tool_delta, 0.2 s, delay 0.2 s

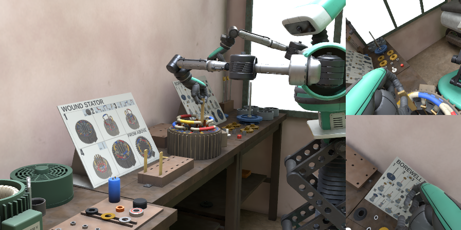R 224 185 2186, 11 99 -6, -88 12 46, 12, tips 18 28 107, 17 67 107, 7 43 74, -10 40 65, -22 39 59. L 133 294 1814, 24 96 -13, -62 4 -79, 0, tips 18 -37 107, 19 -52 108, 7 -44 64, -10 -42 57, -22 -42 52. Base. Camera 1250, 0 18 98, 100 -1 0

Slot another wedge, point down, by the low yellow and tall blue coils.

R500500500500500500501t500500500i500500500m500500500r500500500l500500500 L497495508504501502501t501495498i501504498m500500500r500500500l501500500 B500500500
